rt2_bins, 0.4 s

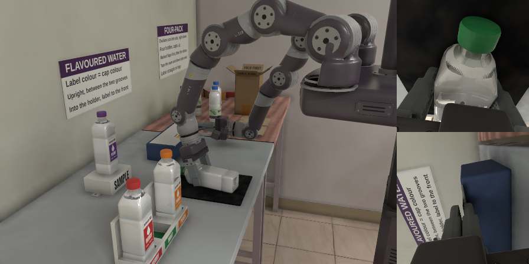R 648 -198 73, 98 20 0, 0 0 -100, 6. L 435 152 26, -32 0 -95, 4 -100 -1, 70. Base. Camera -92 1055 544, 49 -81 -32, -86 -51 -2

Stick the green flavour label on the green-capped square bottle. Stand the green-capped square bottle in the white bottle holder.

0 128 128 127 128 129 128 246 128 128 128 127 127 128 98 128 128 128
